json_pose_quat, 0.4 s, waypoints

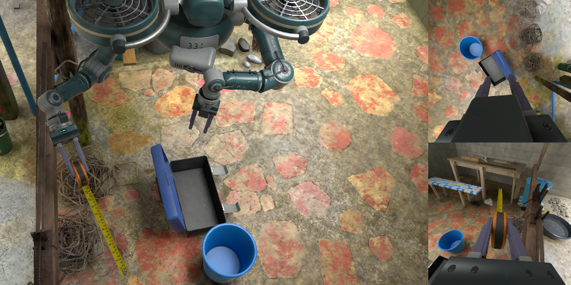R 417 -397 941, 86 28 -41, 31 -95 0, 30. L 283 -3 913, 8 -12 -99, -37 -93 8, 40. Camera 1082 -290 2140, -50 22 -84, 20 97 14
{"right": {"position": [0.417, -0.397, 0.941], "rotation": [0.084, -0.830, -0.135, -0.535], "gripper": 0.030}, "left": {"position": [0.283, -0.003, 0.913], "rotation": [0.050, 0.980, -0.187, 0.048], "gripper": 0.040}}

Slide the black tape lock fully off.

{"right": {"position": [0.398, -0.263, 0.946], "rotation": [0.204, -0.776, -0.318, -0.505], "gripper": 0.000}, "left": {"position": [0.326, 0.016, 0.940], "rotation": [0.111, 0.898, -0.412, 0.110], "gripper": 0.023}}
